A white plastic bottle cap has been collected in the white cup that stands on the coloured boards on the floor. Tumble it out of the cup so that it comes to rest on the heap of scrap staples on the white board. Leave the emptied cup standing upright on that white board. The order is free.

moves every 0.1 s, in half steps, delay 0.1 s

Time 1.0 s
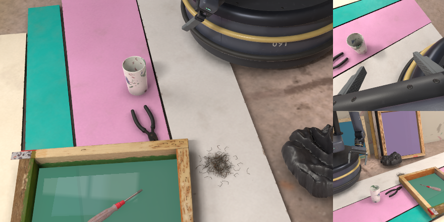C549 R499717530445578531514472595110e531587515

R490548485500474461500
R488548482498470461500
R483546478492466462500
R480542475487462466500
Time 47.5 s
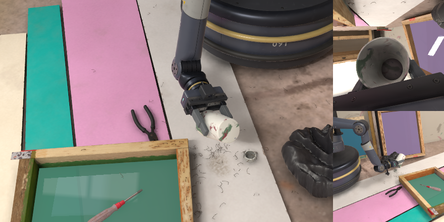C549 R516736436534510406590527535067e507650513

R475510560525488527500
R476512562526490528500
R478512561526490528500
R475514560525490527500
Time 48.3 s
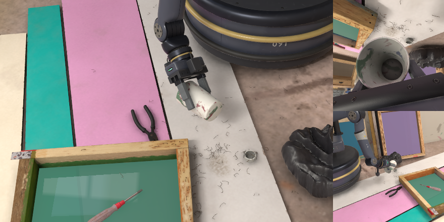C549 R505741462533556424567543561067e495625520

R472518562525490527500
R476518557522488529500
R485512534507474536500
R493504512494454541500
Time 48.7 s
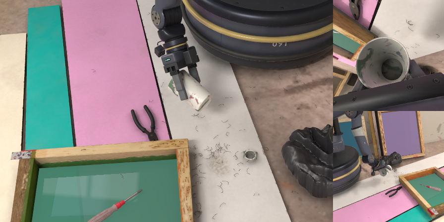C549 R499745475524574438552544573067e493618523

R498500501483438550500
R500500500479428558500
R502500499478424561500
R500500500477424559500
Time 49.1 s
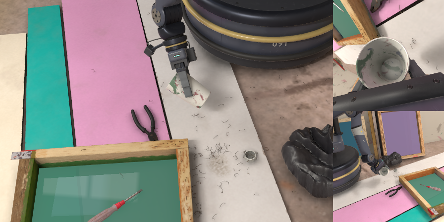C549 R499746477522577440498562578067e493617523

R500500500478422561500
R500500500478422561500
R500498500478424561500
R500500500479426558500
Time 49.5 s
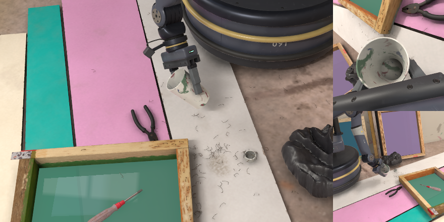C549 R499746477523577440431556546067e494617523

R500500500480432552500
R498500504484442544500
R490504521487456535500
R482510541490470528500
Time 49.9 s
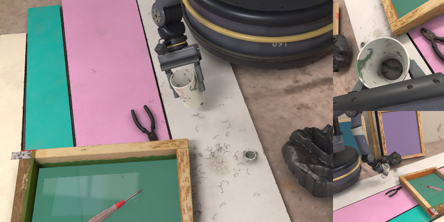C549 R498746477523577440403526496067e493617523

R479522548491474526500
R480536545491476523500
R485554534494482516500
R490562521498490511500
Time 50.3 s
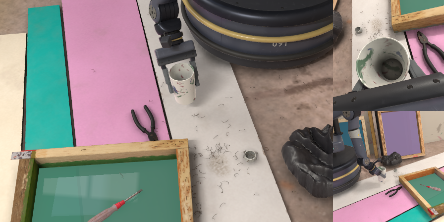C549 R494751486520577439403505475067e487622528

R495552511
R499536506
R498522501
R500516500
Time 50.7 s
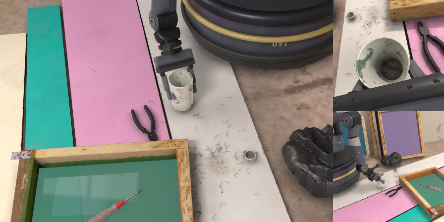C549 R493761489519577439405500470067e485632529

hold
R500502500
hold
hold
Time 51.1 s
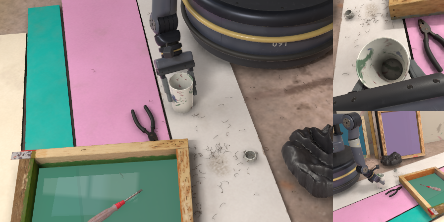C549 R493764489519577439404500470067e485634529

hold
hold
R500500500500500500522
hold
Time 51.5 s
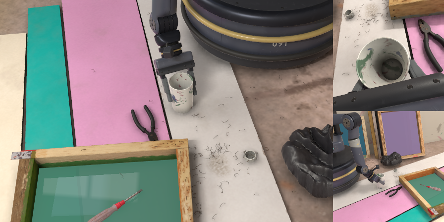C549 R493764489519577439404500470067e485634529

hold
hold
hold
hold
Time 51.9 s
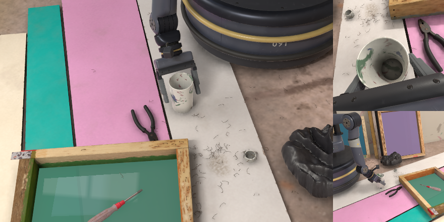C549 R493764489519577439404500470089e485634529

R498486501500500500508
R497460507
R496434512500500500510
R493416519
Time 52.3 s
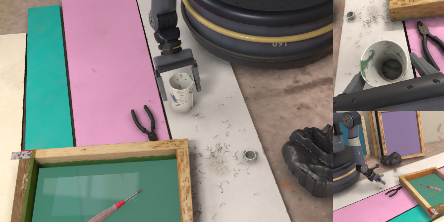C549 R493761490519577439404500470096e485630530

R492408524500500500509
R491408530
R491420533
R490432531
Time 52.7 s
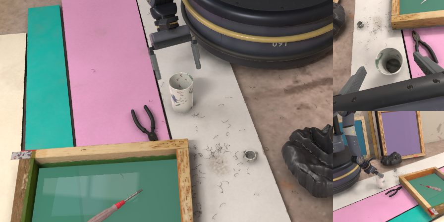C549 R491743494519577439404500470110e484611535

R493456522
R498480511
hold
hold
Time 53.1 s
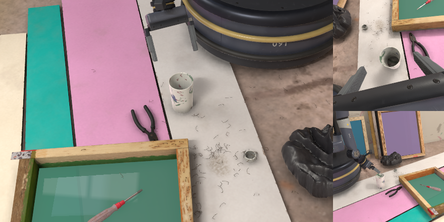C549 R490730500519577439404500470110e484601540

R499500498
hold
hold
hold
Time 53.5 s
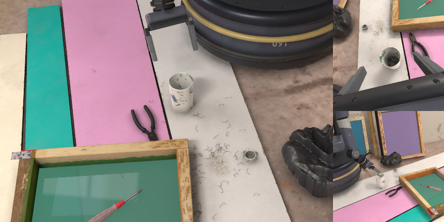C549 R490730500519577439404500470110e484601540

hold
R493504493501502502500
R479512483504506507500
R464518469508512512500
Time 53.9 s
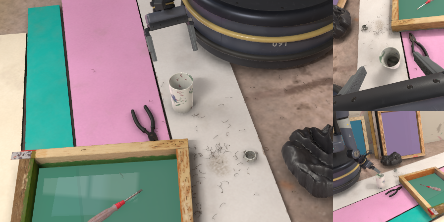C549 R489730499518577439404500471110e484601540

R453524455513518515500
R445524443514526517500
R444522431517532518500
R449520421518536519500
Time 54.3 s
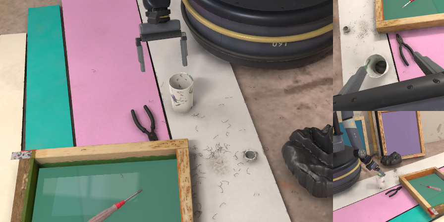C549 R479735490502583444402491483110e488603533

R462514415518540517500
R484508412517544510500
R512504410515546504500
R543502411516546499500
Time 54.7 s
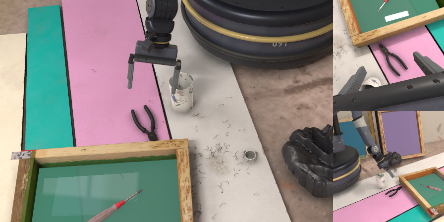C549 R472738472479588458402481510110e501607520

R574500416518544490500
R603498424516540484500
R632498431517536479500
R648498444517530474500
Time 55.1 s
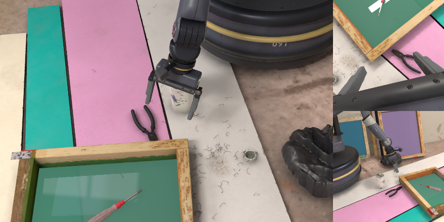C549 R487738454473594478410484539110e519611509

R653494455515524473500
R642492467514518474500
R630488475512512475500
R604488486511508481500
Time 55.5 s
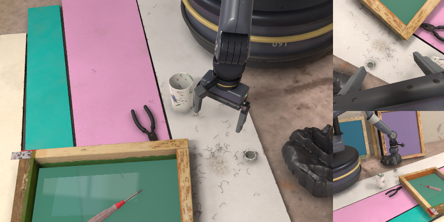C549 R520737444489599493417494555110e536615503

R575492490509504484500
R538496496503502491500
hold
R501498502
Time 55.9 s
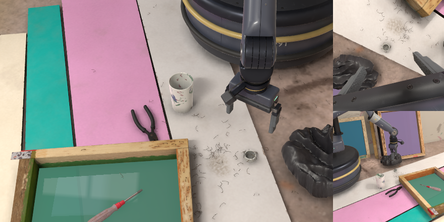C549 R537735442499600500419500558110e543617501

R498500501
hold
R498500501502500499500
hold
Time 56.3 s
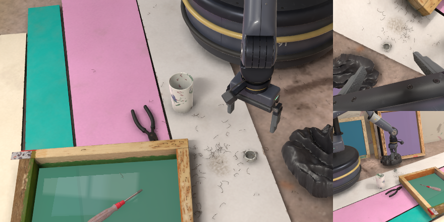C549 R537735442500600500419500558110e543616501

R500498500500500500500
hold
hold
R498500501
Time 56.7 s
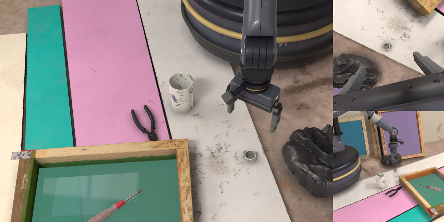C549 R537735442500600500419500558110e543616501

hold
hold
hold
hold
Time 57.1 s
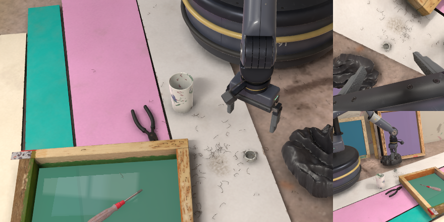C549 R537735442500600500419500558110e542616501

hold
hold
hold
hold
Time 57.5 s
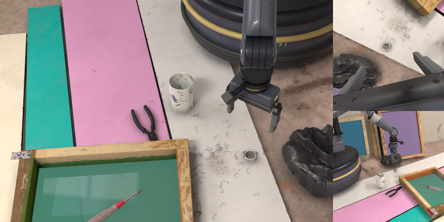C549 R537735442500600500419500558110e542616501

hold
hold
hold
hold
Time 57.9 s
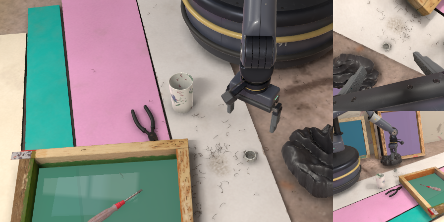C549 R537735442500600500419500558110e542616501

hold
hold
hold
hold
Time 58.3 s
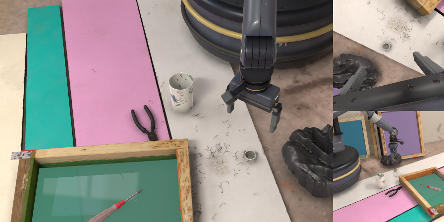C549 R537735442500600500419500558110e542616501

hold
hold
hold
hold
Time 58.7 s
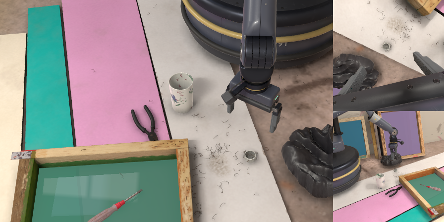C549 R537735442500600500419500558110e542616501

hold
hold
R504520495500500500493
R510542491
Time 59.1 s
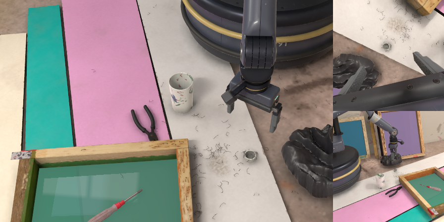C549 R537735442500600500419500558110e542616501

R514558488
R514564488
R510568491
R509570492
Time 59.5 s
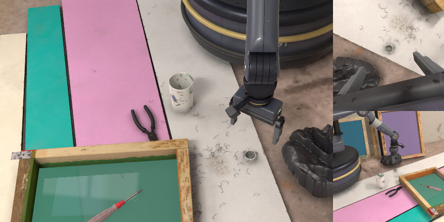C549 R539747440500600501419499558108e544629500

R506562494499500498493
R505556497
R502544496498500501493
R502534499
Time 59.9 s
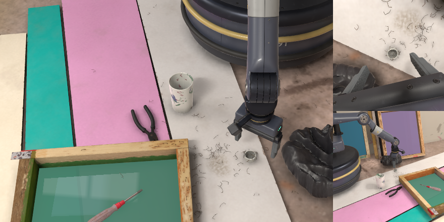C549 R541761438500600501419500558096e545645500

R500518500500500500493
hold
R499500498499500498493
hold
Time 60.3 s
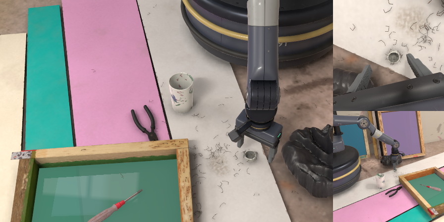C549 R541765438500600501419499558082e545651501

R500500500498500501493
hold
R500498500500500500493
hold
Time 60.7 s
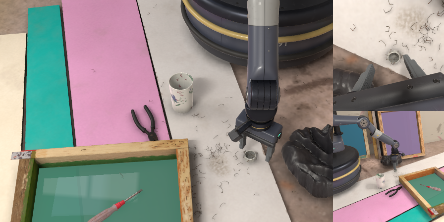C549 R541766438500600500419500558068e545650501

R500500500500500500493
hold
R500498500500500500493
R500498500
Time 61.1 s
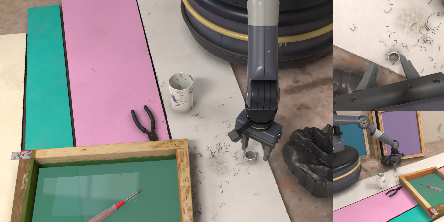C549 R541766438500600500419500558054e545651501

R500498500499500498493
hold
R500500500500500500493
hold
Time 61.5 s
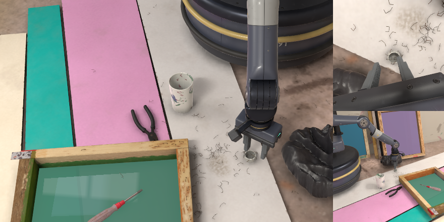C549 R541765438500600500419500558040e545650501

R500500500500500500493
hold
R500498500500500500494
hold
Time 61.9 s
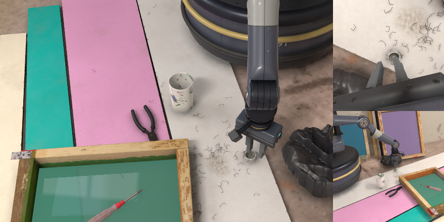C549 R541765438500600500419500558026e545651501

hold
hold
hold
hold
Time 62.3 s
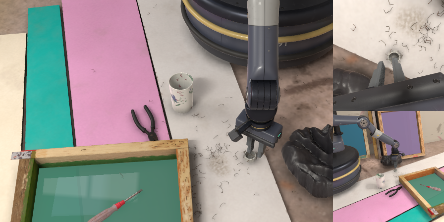C549 R541765438500600500419500558020e545650501

hold
hold
hold
hold
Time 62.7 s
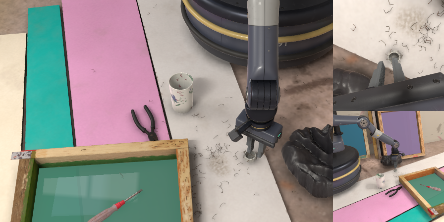C549 R541765438500600500419500558020e545650501

hold
hold
hold
hold
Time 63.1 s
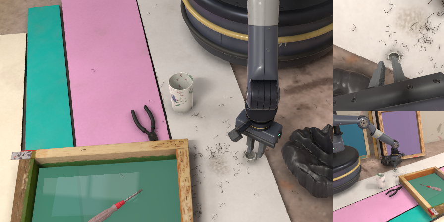C549 R541765438500600500419500558020e545650501

hold
hold
hold
hold
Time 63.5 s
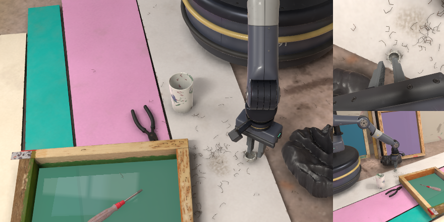C549 R541765438500600500419500558020e545650501

hold
R500500500500530500500
R500500500500562500500
R500500500500582500500
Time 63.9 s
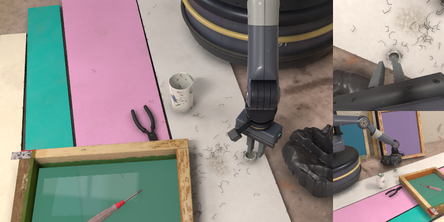C549 R541765438500600500424500565020e545651501

R500500500500594500500
R500500500500602500500
R500498500500602500500
R498498501500600500500
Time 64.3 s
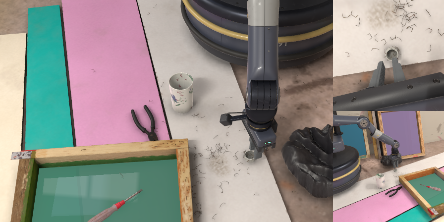C549 R541766438500600500482500598020e545651501

R498498501500598500500
R500500500500590500500
R500500500500574500500
R488506501500554500500
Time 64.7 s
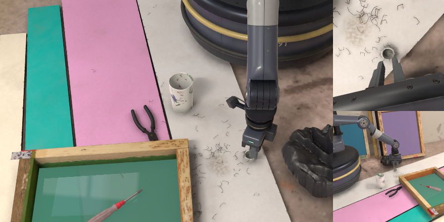C549 R541765438500600500552500586020e545651501

R476512500500536500500
R474514501500524500500
R479510502500518500500
R488504501500510500500
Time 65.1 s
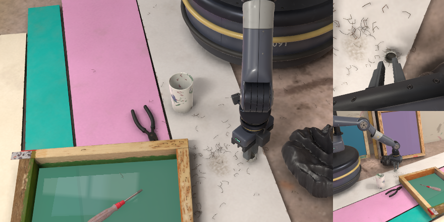C549 R537768438500600500576500565020e543654502

hold
R500500500
hold
hold
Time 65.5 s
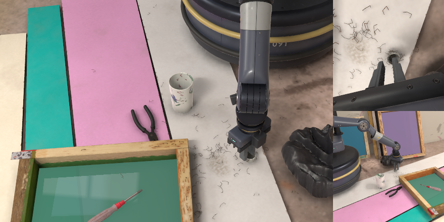C549 R536768438500600500579500562020e542655502

hold
hold
hold
hold
